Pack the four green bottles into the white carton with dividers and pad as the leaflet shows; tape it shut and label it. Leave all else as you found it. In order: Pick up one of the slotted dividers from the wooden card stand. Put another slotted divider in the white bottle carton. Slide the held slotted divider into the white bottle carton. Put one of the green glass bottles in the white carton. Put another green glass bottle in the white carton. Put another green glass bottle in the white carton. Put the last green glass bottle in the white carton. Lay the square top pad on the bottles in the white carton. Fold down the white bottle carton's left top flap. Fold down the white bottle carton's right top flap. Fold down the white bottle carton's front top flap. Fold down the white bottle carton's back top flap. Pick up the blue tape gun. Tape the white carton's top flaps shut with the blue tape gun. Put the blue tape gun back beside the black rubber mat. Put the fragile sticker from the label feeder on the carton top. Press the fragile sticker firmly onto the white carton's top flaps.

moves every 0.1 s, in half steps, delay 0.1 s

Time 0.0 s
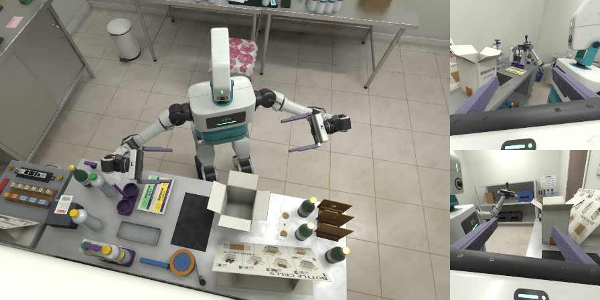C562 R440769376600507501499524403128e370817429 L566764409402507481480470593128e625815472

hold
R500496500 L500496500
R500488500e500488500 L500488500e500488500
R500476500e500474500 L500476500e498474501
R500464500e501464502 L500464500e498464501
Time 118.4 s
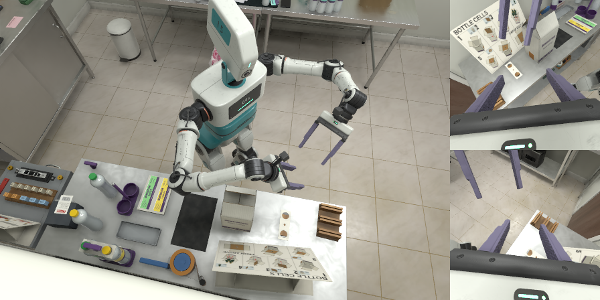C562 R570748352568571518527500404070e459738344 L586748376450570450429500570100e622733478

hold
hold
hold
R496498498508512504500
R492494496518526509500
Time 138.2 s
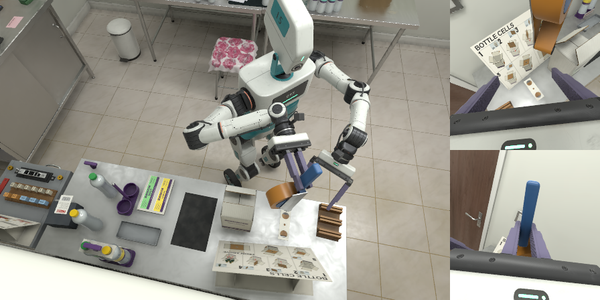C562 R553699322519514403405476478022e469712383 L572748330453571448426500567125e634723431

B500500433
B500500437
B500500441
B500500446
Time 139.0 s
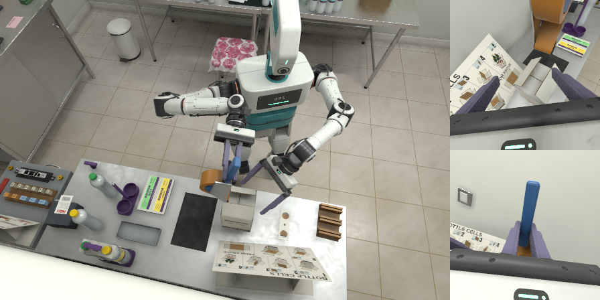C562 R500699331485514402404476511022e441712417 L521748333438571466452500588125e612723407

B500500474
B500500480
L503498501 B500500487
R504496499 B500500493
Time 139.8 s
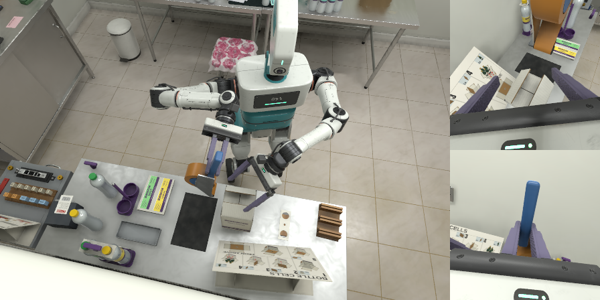C562 R490699335479514403405476518022e437711424 L511748335436571470458500591125e608724403

hold
hold
hold
R501544502 L502536503
R502592503 L503564505
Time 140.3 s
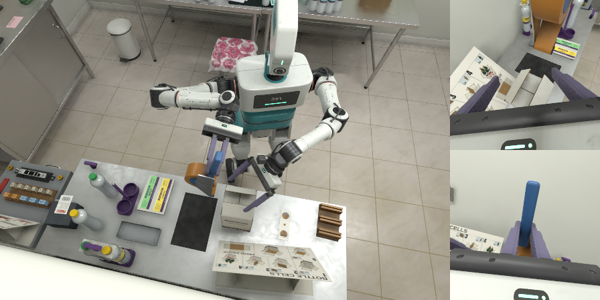C562 R490699335479513403405476518022e436713424 L511749335436570470459500591125e609725403

R501610502 L503548501
R501598504e489530495 L501514502
R501558504
L501500502
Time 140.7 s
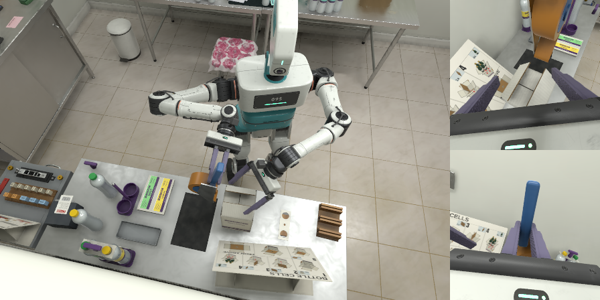C562 R490722335479513403405476518022e433720423 L511757336436571470458500591125e612728402

hold
hold
R501498502
hold
R503510501 L500512500
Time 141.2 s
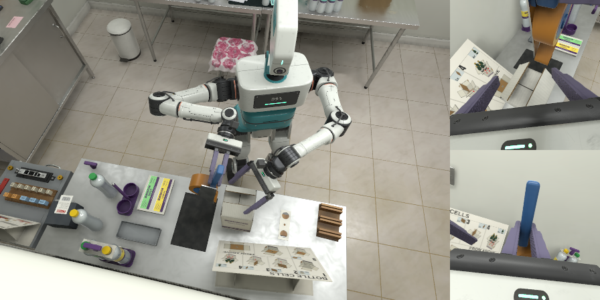C562 R490723335479514403405476518022e433720423 L511758336436571471459500591125e611728402

R504532499 L500534500
R505546497500500500500 L502548499500498500487
R505550497499498498500 L506546498
R504548499 L513540498500498500463
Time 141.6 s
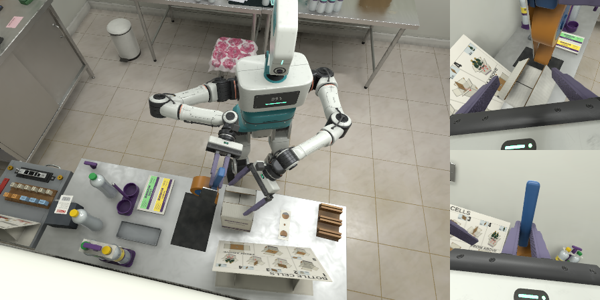C562 R491731335479513403404477518022e433724421 L512765335436571470458500591125e614732401

R506548501e500510493 L521532498
R504538499503500501500 L530528494500500500460
L536526493502500499470
R502502499 L534522494502500499469
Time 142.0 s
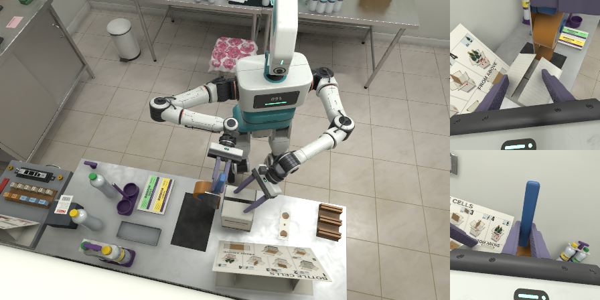C562 R492740335480514403404477517022e433726420 L516772335436570470457500590062e619736400

L524522496
R506498498497500499500 L515518497
R515498497499500498500 L507512500
R524498496499500498500 L504510499
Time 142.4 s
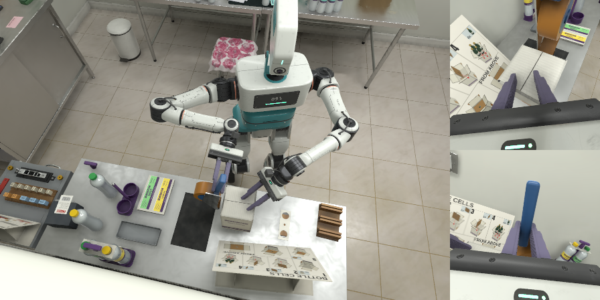C562 R493740335480514403404478517022e434725418 L520774334435570470457500590040e622737401

R527498497498500497500
R522498497499498496500
hold
hold
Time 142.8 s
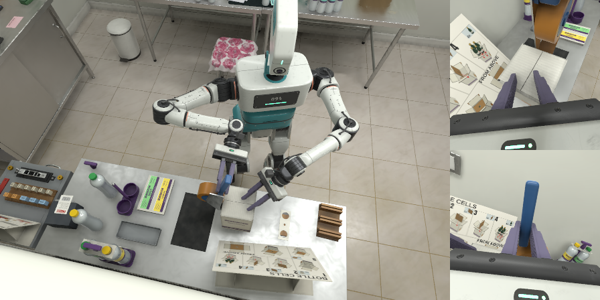C562 R497740334480514403404478517022e438724415 L520775334436570470457500590040e622738401

hold
R510482500498500494500 L503506501
R513466501 L506506501
R511460502 L506506501502502499500
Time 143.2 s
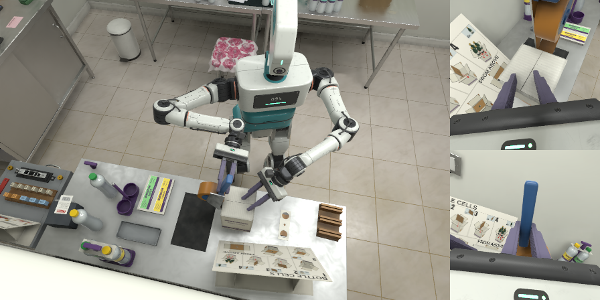C562 R498737334479514403404477517022e438722415 L520775334435570470457500590040e623738401

R508460502
R507462500e504482507 L503506501
R509462499498500497500
R516466499497500499500
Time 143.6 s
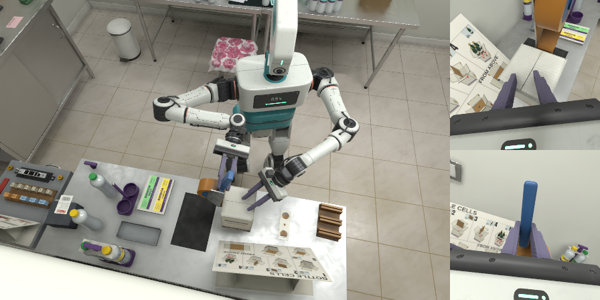C562 R498729334479514403404477518022e439719416 L520775334435570470458500591040e623738401

R522472497498498501500
R530484494499498503500
R534496494501500504500
R540500492501498504500
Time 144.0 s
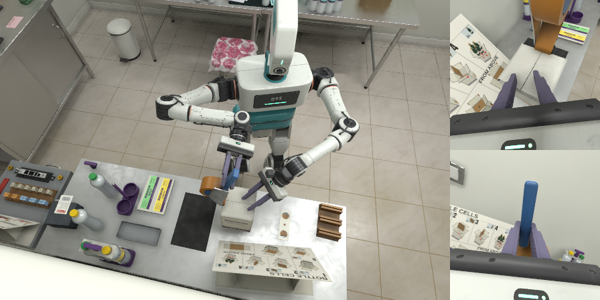C562 R503725333478513403406471518022e445715412 L521775334435570470458500591040e623738401

R543502493501498502500 L510502500
R549506491501498504500 L539482500
R553512489502500511500e553480471 L572460500
R554516490506500515500e557478474 L589456503
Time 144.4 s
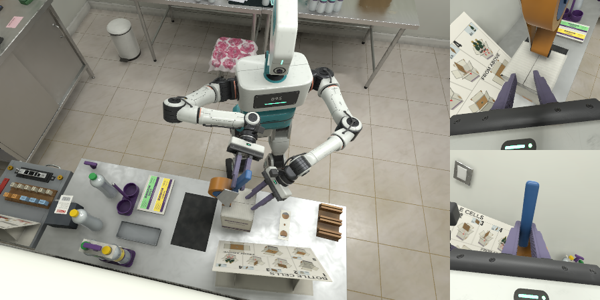C562 R513725331477512403408464517022e455711407 L529770334436571470458500591040e629736402

R554516490506500515500e558482475 L594470507498500501500
R560518489505500518500e568480476 L597480507498500504500
R569520487505500521500e581468484 L599488508499500506500
R575522486506500523500e588472484 L600492509499502506500
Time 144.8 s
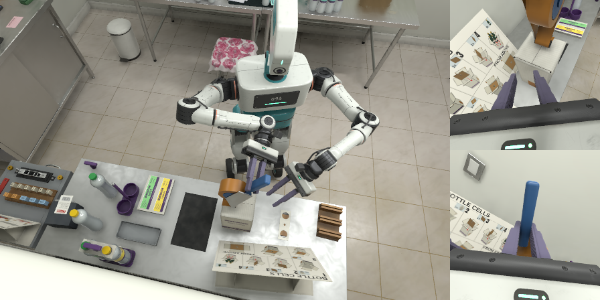C562 R527727329475511404415449516022e471705402 L551765336434568469457500590040e648737408

R576524485506498523500e590486483 L599492511497502507500
R578526486506498523500e594482492 L599494511497500507500
R578526486506500523500e595486498 L599494511499500506500
R576526487505500521500e590502497 L599494511499502506500
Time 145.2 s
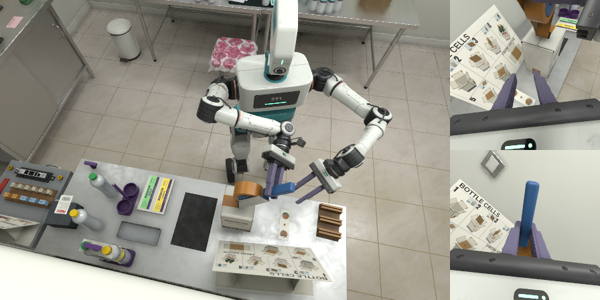C562 R544732326473510404427433514022e492701400 L573764338431564468458500591040e664741418

R573528487506498523500e583516495 L599494511497500507500
R573530487506498523500e580522494 L599494511497500507500
R573528487503498522500e580526497 L599494511499500506500
R565522490502498518500e569524502 L599496511499500506500
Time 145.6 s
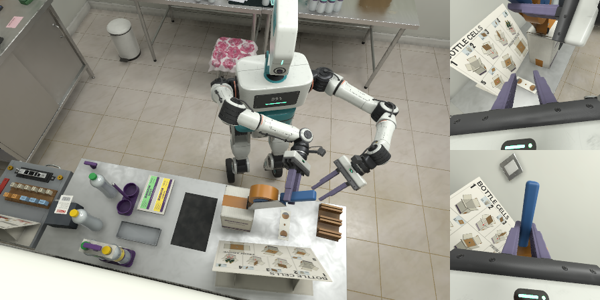C562 R561738323471508405442419511022e511705399 L596762341427560466458500591040e675745429

R552518491502498511500 L599494511497502507500
R539520493503498508500 L599492511496502505500
R527522494501500512500 L599492511496500505500
R515528497500500510500 L599494511499500506500
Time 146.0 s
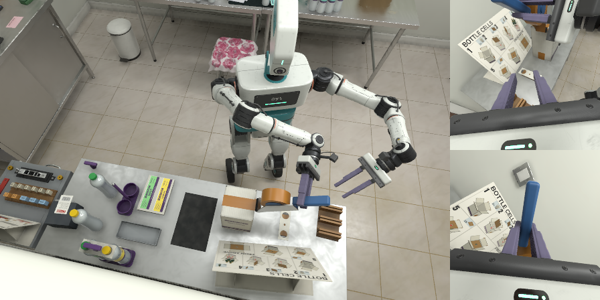C562 R570744321471508405448415509022e521711399 L618761343424555465458501591040e681748437

R506532501500500507500 L592494511499500506500
R489522502 L555496506
R479510505501500504500
R483512504 L498500501500500500500
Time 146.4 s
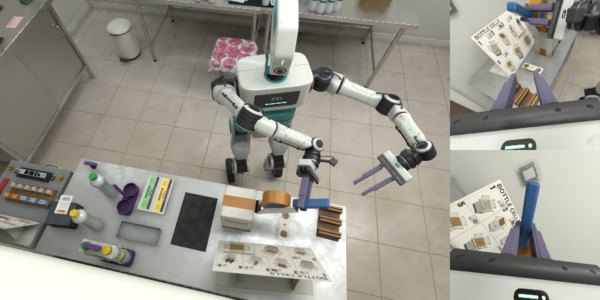C562 R570749321472507404449414509022e522713398 L631760345423553465458500591040e682748440

R488524501
R491532501
R491532501
R488530501501502504500
